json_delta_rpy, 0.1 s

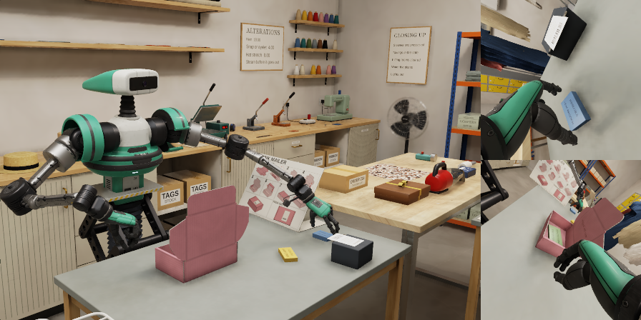R 412 -263 143, 3 13 -99, 19 97 14, 5, tips 14 36 124, 24 57 125, 6 56 125, -10 41 66, -21 39 59. L 618 550 44, 0 41 -91, -100 2 1, 96, tips 15 10 123, 24 -104 125, 6 -104 125, -10 -41 66, -21 -39 60. Base. Camera 1655 -1031 726, -68 70 -21, 72 70 1

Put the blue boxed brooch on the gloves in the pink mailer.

{"left": {"position": {"x": 0.7, "y": -0.6, "z": -7.5}}}
